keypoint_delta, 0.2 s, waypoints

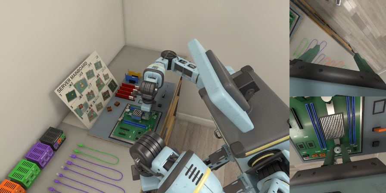R 21 875 759, 0 100 0, 28 0 96, 21. L 10 648 269, 0 100 0, 18 0 -98, 110. Base. Camera 947, 0 69 72, 100 0 0

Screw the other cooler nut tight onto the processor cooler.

R500500501490500515510500481 L500500500 B500500500
